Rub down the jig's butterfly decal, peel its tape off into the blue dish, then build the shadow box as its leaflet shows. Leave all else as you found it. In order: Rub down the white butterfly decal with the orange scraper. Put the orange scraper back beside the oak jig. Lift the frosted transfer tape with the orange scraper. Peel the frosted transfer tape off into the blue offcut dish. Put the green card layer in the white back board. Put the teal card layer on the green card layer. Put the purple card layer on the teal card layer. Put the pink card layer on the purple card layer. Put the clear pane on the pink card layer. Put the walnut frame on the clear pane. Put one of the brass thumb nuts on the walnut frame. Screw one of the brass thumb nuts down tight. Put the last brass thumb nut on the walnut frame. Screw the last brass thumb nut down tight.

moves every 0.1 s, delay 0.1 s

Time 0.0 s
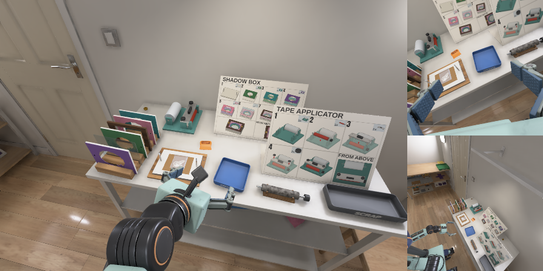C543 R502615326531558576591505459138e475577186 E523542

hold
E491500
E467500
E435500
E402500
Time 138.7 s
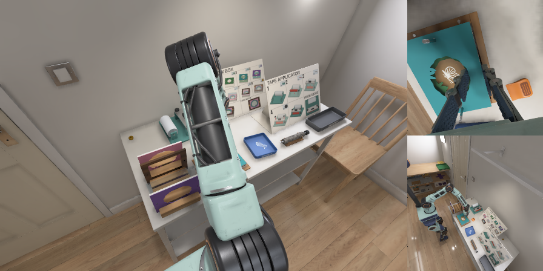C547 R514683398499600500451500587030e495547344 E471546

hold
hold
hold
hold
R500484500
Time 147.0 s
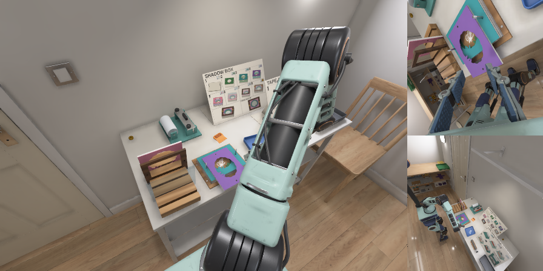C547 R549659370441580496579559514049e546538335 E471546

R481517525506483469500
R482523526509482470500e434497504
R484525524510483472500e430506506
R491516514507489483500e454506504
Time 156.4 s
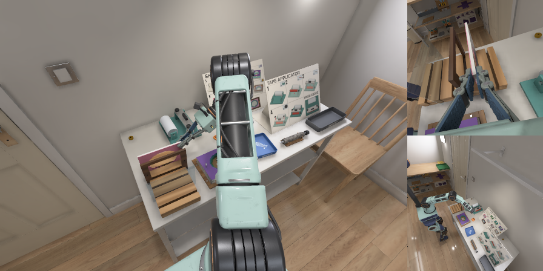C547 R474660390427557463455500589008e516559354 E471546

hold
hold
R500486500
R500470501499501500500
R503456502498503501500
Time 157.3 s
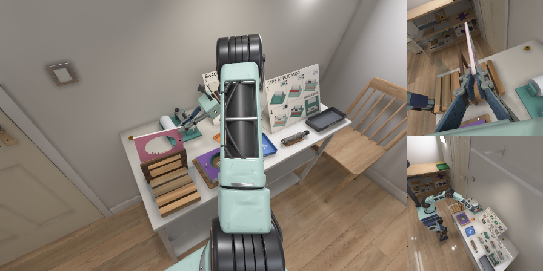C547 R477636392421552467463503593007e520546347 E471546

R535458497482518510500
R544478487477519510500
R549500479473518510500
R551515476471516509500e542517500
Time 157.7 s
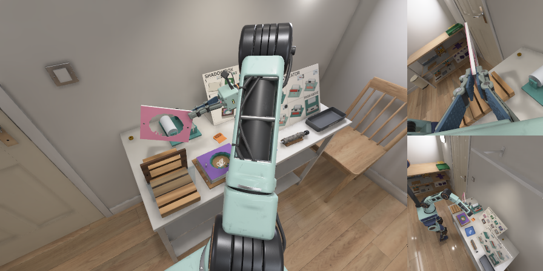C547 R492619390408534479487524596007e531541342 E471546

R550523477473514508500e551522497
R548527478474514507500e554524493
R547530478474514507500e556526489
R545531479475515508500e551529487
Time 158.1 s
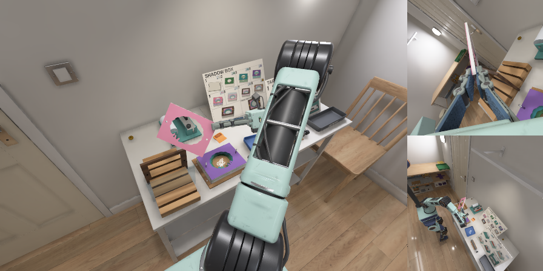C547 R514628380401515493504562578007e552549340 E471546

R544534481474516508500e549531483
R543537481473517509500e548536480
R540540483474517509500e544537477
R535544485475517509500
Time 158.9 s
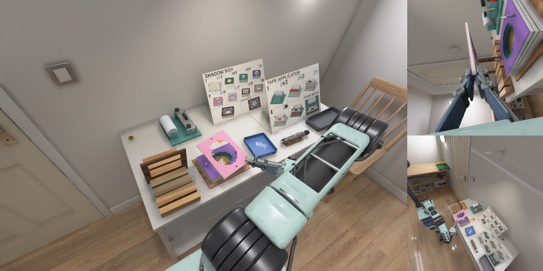C547 R548663366407498537501600509007e587583326 E471546

R502510499
hold
hold
R501517499
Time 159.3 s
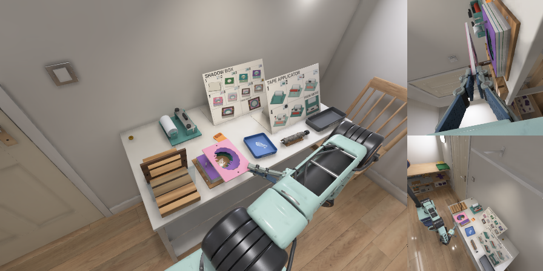C547 R550672365410500543500600500007e589589325 E471546

R501534498
R501533498
R500524499499501500510
R500512500499501499508
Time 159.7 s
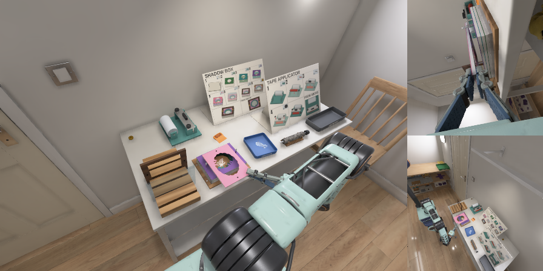C547 R551682364409499542499600501007e589600325 E471546

hold
hold
hold
hold
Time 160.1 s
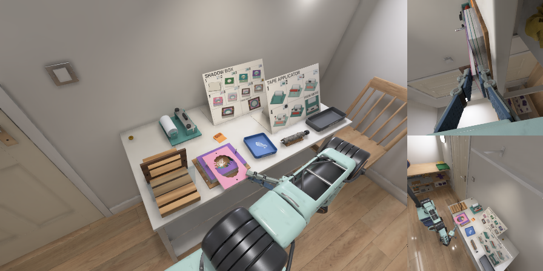C547 R551685364410500543500600500016e589602325 E471546

R514500493
R527496487500499498506e511499485
R528480488498495490500
R519463494496491481512
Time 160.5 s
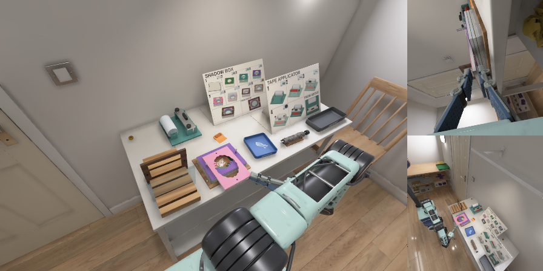C547 R557685361409501542501600500016e592602321 E471546

R505455501495486474500
R493457505495482472507
R485462510496481471500
R481468513497481470507
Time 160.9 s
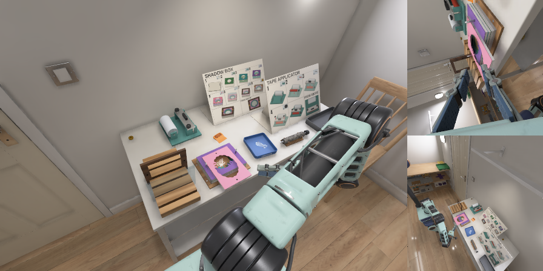C547 R560668361410535524535593497033e581569329 E471546

R479477516498481470500e436438509
R479486519498482470505
R480494522500483470500
R479502523502484470500
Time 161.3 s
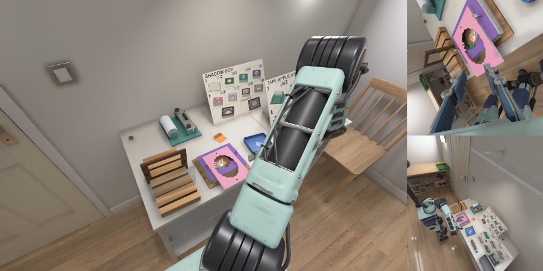C547 R552658367432573500573568509045e553541333 E471546

R480510525504483469500
R481517526506483469500
R483523525508483470500e435497505
R485525523509483472500e430506507
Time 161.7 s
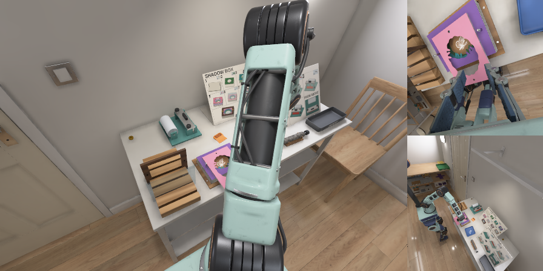C547 R544661378473596493590528533045e527531334 E471546

R491516514506489482500e454506504
Re482503501
R502501500
hold
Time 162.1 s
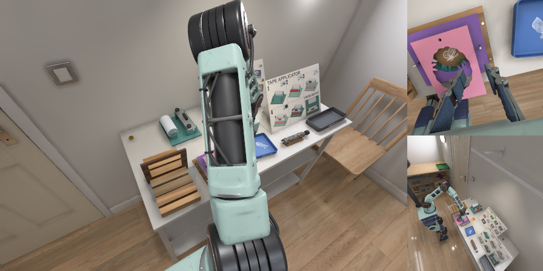C547 R540668384500600500587500549045e508533336 E471546

hold
hold
R498515500500499501495e496510509
R496529500e495519516
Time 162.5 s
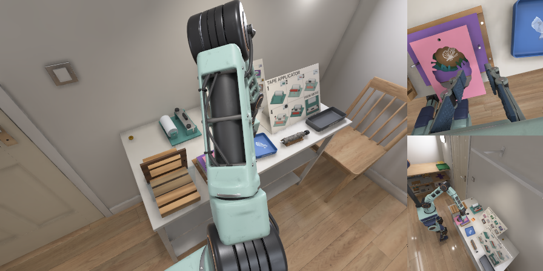C547 R539668384500600500587500549045e507533336 E471546

R497529500
R499521500
R500510500
hold
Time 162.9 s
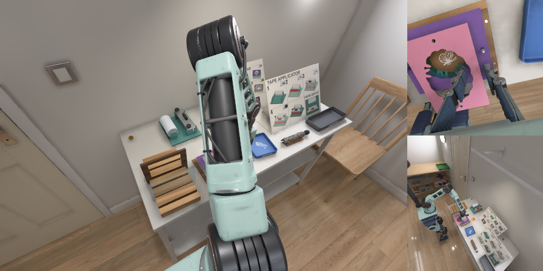C547 R538679384499600499587501550040e506540342 E471546

R500500500
R500500500500500500469
R500500500
hold
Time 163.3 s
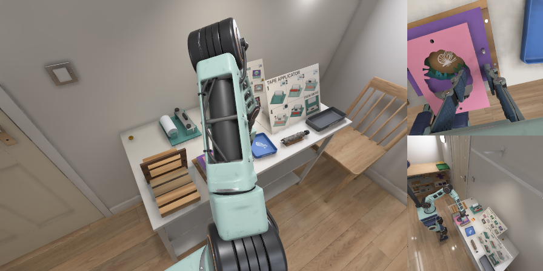C547 R538680384499600500587501550039e507541342 E471546

hold
hold
hold
hold
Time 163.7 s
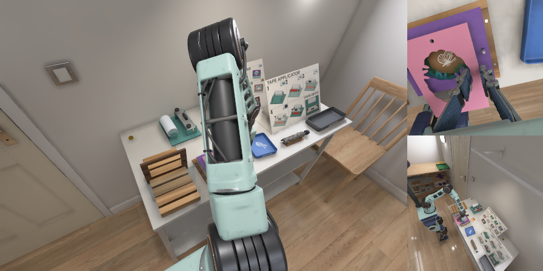C547 R538680384499600499587501550021e507541342 E471546

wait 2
R500485500
R499472501500498500500
R497475506500490500500
R495485512500480500500e495497497
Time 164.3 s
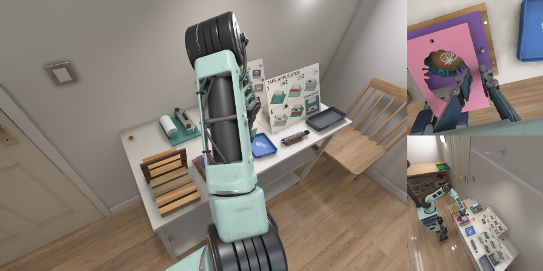C547 R538674384499600500586501551021e506537339 E471546

R493494517500473500500e494503502
R490498517500469500500e494507505
R488499516500467500500e492507504
R487499515501467500500e490507504
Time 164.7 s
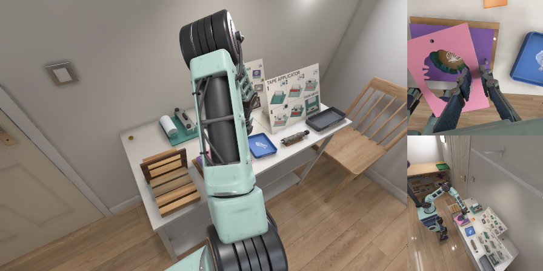C547 R535670390500600500561501579021e503537339 E471546

R486499514501467500500e492505503
R485499512501467500500e492504502
R486499508500467500500e494503500
R485499506500467500500e493502499
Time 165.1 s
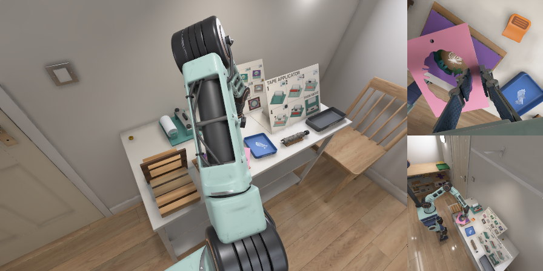C547 R529670397500600500514500599021e499540340 E471546

R485499505501467501500e495500499
R487500503501470501500e500498499
R492500501500481500500e502498499
hold
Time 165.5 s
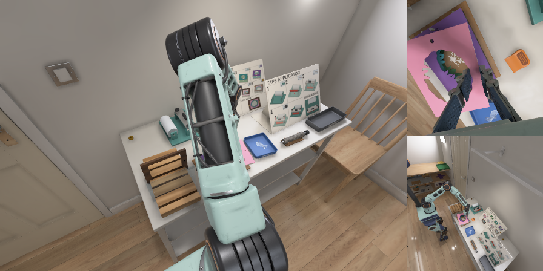C547 R523669399499600501465499594021e497540340 E471546

hold
hold
R491501501500497500500
R482503501500494500500
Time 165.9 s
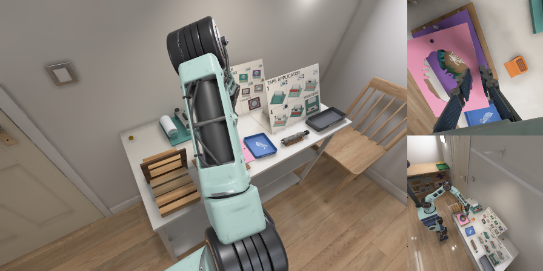C547 R522669399499600501460499592021e498540340 E471546

R479504501499492499500
R481505501499493499500
R488505501500496500500
R496505500
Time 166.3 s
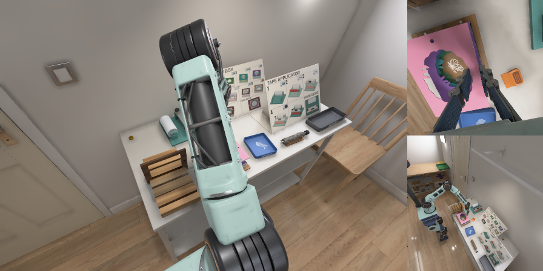C547 R514671399500600500451501587021e494541339 E471546

R500505499
R501505500
hold
hold
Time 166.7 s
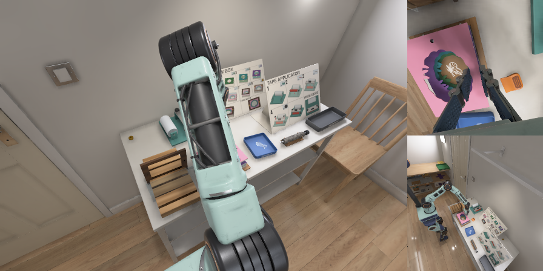C547 R513673399500600500450500587021e494542340 E471546

hold
R500506500
R500512500
R500514500
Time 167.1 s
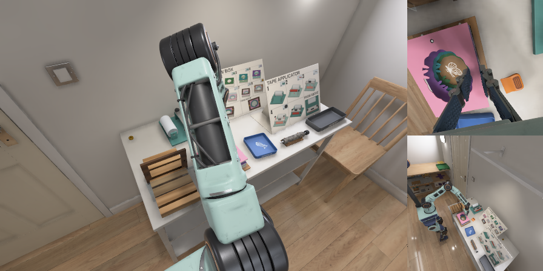C547 R513675399500600500450500587021e494543341 E471546

R500512500
R500509500
R500506500500499500513
hold
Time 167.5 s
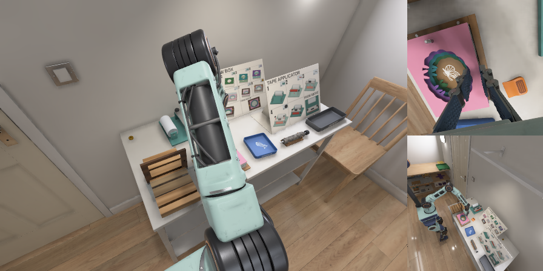C547 R513680399500600500450500587021e494546343 E471546

hold
hold
hold
hold
R497478497
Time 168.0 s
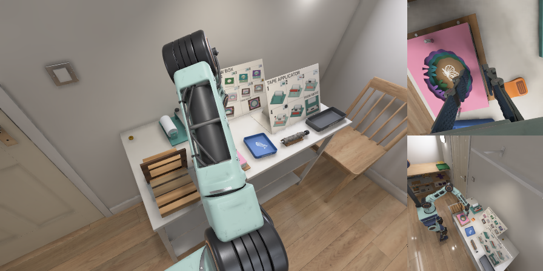C547 R513680399500600500449500586034e494546343 E471546

R493456492499500500500
R485449483498501499500e482471469
R477451475496501497497e470475464
R469458470495500496500e463481460
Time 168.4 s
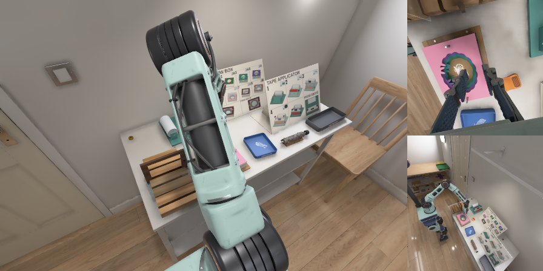C547 R508663394501600498450502587034e490537334 E471546

R466462466496501495500e462484457
R464466462497501495500e461487452
R463470461498501494500e464490449
R460475459500501494500e472489445
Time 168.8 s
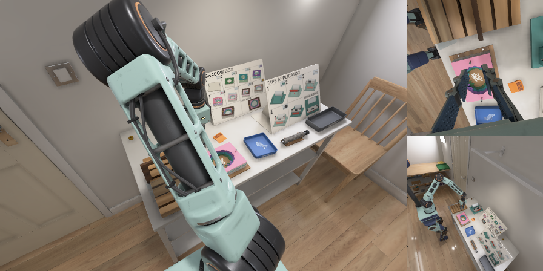C547 R494647379507600495451508587031e475528315 E471546

R459479459502501493497
R457484458504502493500
R456489458505502493500
R455496459506501493500e482503444
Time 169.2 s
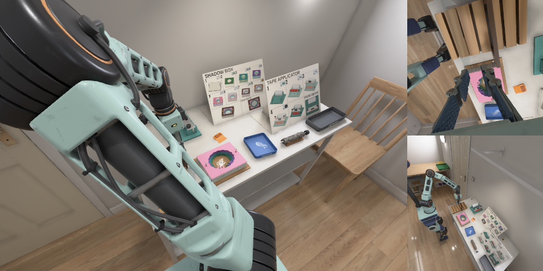C547 R476638361517599500454508589028e466523290 E471546

R454503460507500493500e468520438
R455514461508500493500e457538434
R461521467508500495500e465541443
R477516480505500497500
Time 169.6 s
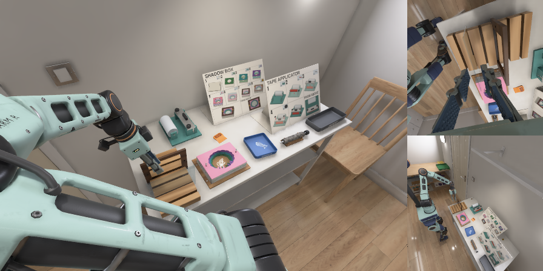C547 R457642343527596511455502589028e454531263 E471546

R494505494
hold
hold
R505513501499500501500
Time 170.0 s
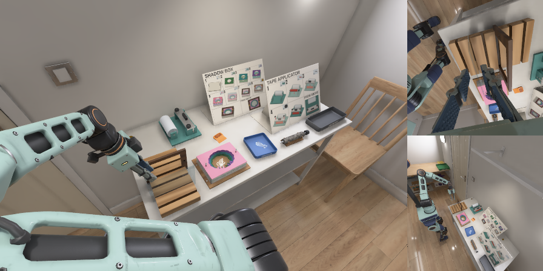C547 R453644340528595514455500589028e449537254 E471546

R510526503
R511531505
R510529504500500501500
R506518502
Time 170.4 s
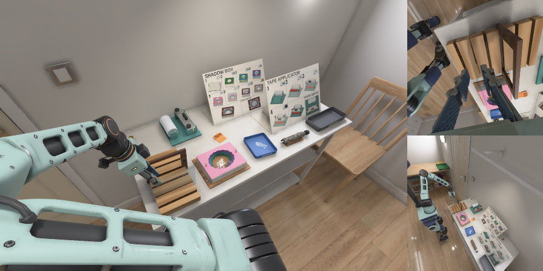C547 R458655341528595513455501589028e447539259 E471546

R502505501
hold
R500499500500500500472
hold
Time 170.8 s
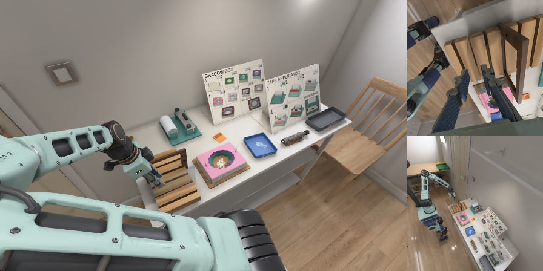C547 R459658342527595513455500589028e445540261 E471546

hold
hold
hold
hold
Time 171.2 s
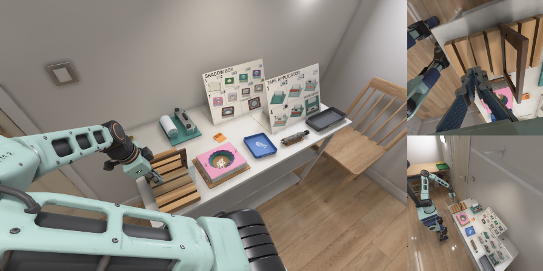C547 R458657342527595513455500589003e446540261 E471546

hold
hold
R500487500
R502472500499501501500
R508461503496507504500e517479504
